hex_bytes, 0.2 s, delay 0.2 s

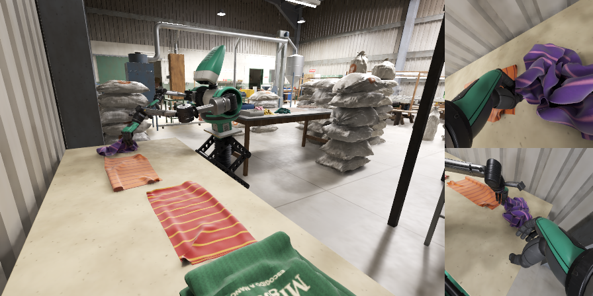R -498 255 1640, 29 91 -31, -73 0 -69, 46, tips 15 17 125, 21 77 125, 4 77 125, -12 77 122, -28 79 110. L -588 381 1333, 0 100 0, 59 0 81, 0, tips 12 -46 123, 22 -51 126, 4 -52 125, -12 -47 122, -27 -49 110. Base. Camera 1268, 0 29 96, 100 -1 0

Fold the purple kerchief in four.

8057EF7FE7F382881985880080080080080080080080080080080080080080080083581B718837807826FF9800800800800800800800800800800800800800800800800800800
